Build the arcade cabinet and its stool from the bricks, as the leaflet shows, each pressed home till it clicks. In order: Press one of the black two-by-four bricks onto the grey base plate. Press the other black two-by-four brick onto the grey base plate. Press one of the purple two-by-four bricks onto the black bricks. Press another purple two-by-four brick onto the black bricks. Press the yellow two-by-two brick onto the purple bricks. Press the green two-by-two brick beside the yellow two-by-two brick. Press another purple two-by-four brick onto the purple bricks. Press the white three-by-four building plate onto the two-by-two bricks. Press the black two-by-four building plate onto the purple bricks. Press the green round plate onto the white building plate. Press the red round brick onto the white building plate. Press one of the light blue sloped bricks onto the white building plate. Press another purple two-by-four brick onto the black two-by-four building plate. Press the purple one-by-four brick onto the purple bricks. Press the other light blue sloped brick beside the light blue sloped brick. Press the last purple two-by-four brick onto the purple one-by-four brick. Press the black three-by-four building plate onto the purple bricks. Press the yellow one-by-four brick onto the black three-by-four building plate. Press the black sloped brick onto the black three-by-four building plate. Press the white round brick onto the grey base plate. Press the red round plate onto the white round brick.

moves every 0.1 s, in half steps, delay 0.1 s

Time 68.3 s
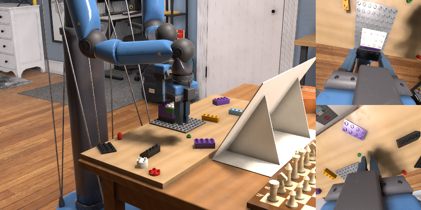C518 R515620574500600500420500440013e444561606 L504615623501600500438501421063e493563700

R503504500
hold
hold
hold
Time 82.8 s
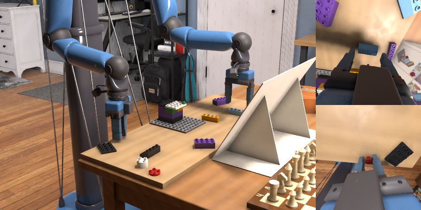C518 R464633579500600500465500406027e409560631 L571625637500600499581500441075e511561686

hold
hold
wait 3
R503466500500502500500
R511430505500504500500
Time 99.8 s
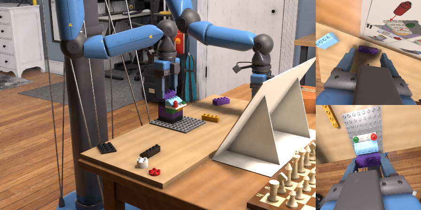C518 R504612623500600499438499421063e427563614 L588625627500600500454500411076e527553673

R504518498
R504512498
R504510498
R504510498
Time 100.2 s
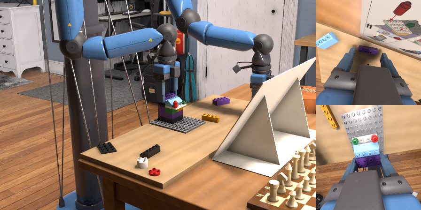C518 R504615622500600500438500421063e426563614 L588625627500600500454500411076e527553673

hold
hold
R501514498
R501520498
R501524498 L504506498
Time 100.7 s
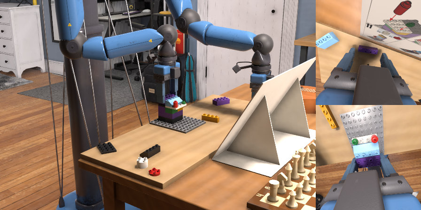C518 R504615622500600500438500421063e427563614 L588625627500600500454500411076e527553673

R501528498
hold
hold
R501514498 L505518496500498500500
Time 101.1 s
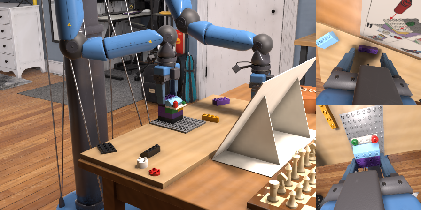C518 R504616622501600500438500421063e427563614 L588625627500600500454500411076e528552673

R501506498 L506530499
L506534499
R501504498 L504532498
L502526497
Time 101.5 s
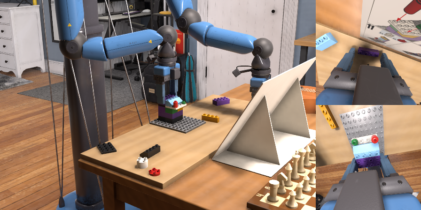C518 R504616622500600500438500421063e426563614 L588630627500600500454500411076e528552673

L502520497
L502514497
L504512498
hold
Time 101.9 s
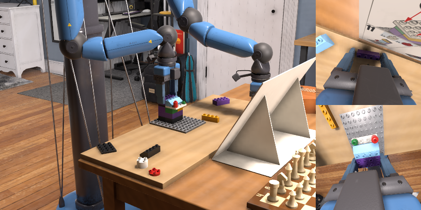C518 R504616622500600500438500421063e426563614 L588633627500600500454500411076e529551672

hold
R501504498502500501510 L502504497500500500460
L502506497500500500460
L502506497500500500460
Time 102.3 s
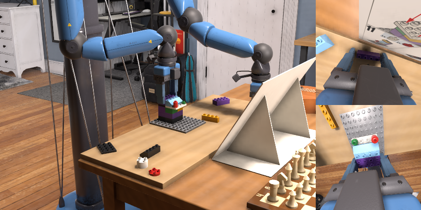C518 R504616622500600500438500421063e426563614 L588634627500600500454500411076e529551672

L504506498500500500460
L504506498500500500490
L504506498500500503490
L502504497500500503490
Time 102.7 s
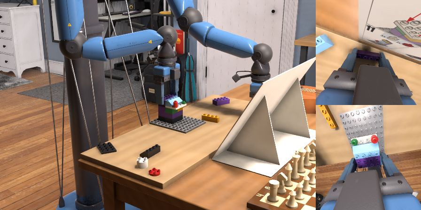C518 R504616622500600500438500421073e426563614 L588634627501600500454500411063e529551672

R504504498 L502504497500500500500
hold
hold
hold
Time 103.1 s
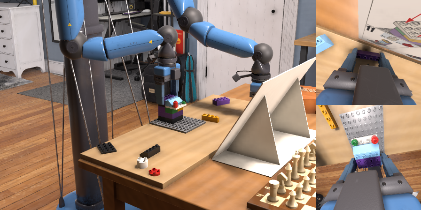C518 R504616622500600500438500421073e427563614 L588634627500600500454500411063e529551672

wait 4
R500502500
hold
hold
hold
R503474500 L500470497
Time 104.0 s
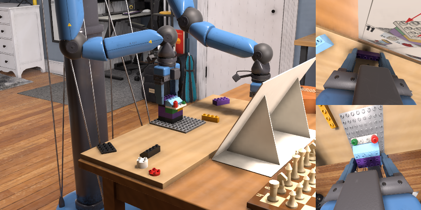C518 R504616622500600500438500421073e426563614 L588634627500600500454500411063e529551672

R501448491 L490434498
R493460458500494500500 L458424497500504500500
R484484418499486502471 L422430496502510501500
R480500393499474502500 L394444494502512501500
